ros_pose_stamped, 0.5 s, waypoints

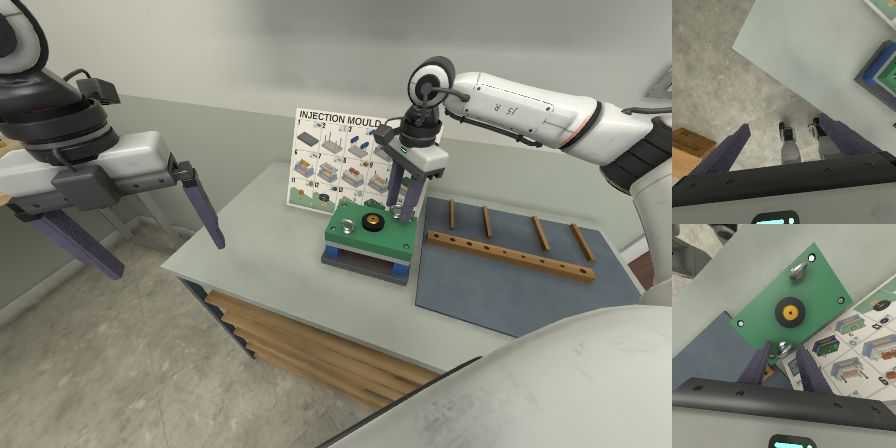R 458 -328 143, 1 0 -100, 100 -1 1, 46. L 436 115 223, 0 0 -100, 0 -100 0, 128. Base. Camera 145 -32 490, 65 -28 -70, -39 -92 0
right_pose: {position: {x: 0.4583, y: -0.3279, z: 0.1435}, orientation: {x: 0.711, y: 0.703, z: 0.002, w: 0.002}}
right_gripper: {position: 0.0464}
left_pose: {position: {x: 0.4356, y: 0.1151, z: 0.2233}, orientation: {x: 1.000, y: 0.001, z: 0.000, w: 0.000}}
left_gripper: {position: 0.1280}
base: {forward: 0.0000, left: 0.0000, turn_left: 0.000}

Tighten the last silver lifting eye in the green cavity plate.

right_pose: {position: {x: 0.4578, y: -0.3282, z: 0.1432}, orientation: {x: 0.238, y: 0.971, z: 0.001, w: 0.004}}
left_pose: {position: {x: 0.4357, y: 0.1148, z: 0.2234}, orientation: {x: 1.000, y: 0.001, z: 0.000, w: 0.001}}
